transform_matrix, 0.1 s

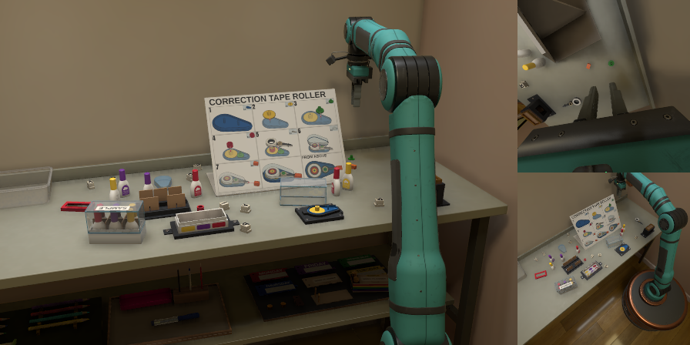R 706 -432 207, 0 0 -100, 84 -55 0, 22. Camera -515 823 661, 76 -54 -37, -58 -81 -1
matrix: 0.545 0.838 -0.003 0.706 0.838 -0.545 0.003 -0.432 0.001 -0.004 -1.000 0.207; gripper: 0.022

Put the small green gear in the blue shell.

matrix: 0.572 0.821 -0.003 0.723 0.821 -0.572 0.003 -0.445 0.001 -0.005 -1.000 0.149
